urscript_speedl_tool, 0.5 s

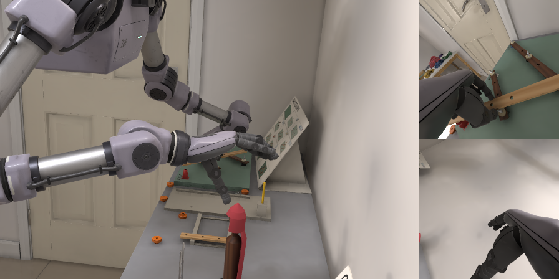R 91 344 835, 71 71 0, 65 -64 41, 96, tips 15 -12 123, 26 105 124, 5 106 125, -16 106 122, -40 102 103. L 55 611 1661, 0 100 1, 80 0 -60, 7, tips 15 -31 124, 22 -61 125, 5 -45 62, -12 -43 55, -28 -41 51. Base. Camera 690, 2 31 95, 100 -6 0

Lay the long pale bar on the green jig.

speedl(in_tool([0.000, 0.000, 0.000, 0.00, 0.00, 0.00]), a=5) # right
rq_move(0) # right
set_thumb([0.000, 0.000, 0.000]) # right
set_index([0.000, 0.000, 0.000]) # right
set_middle([0.000, 0.000, 0.000]) # right
set_ring([0.000, 0.000, 0.000]) # right
set_little([0.000, 0.000, 0.000]) # right
speedl(in_tool([0.002, 0.009, 0.034, -0.02, -0.01, 0.05]), a=5) # left
rq_move(255) # left
set_thumb([0.000, 0.000, 0.000]) # left
set_index([0.000, 0.000, 0.000]) # left
set_middle([0.000, 0.000, 0.000]) # left
set_ring([0.000, 0.000, 0.000]) # left
set_little([0.000, 0.000, 0.000]) # left
set_base([0.000, 0.000, 0.000])
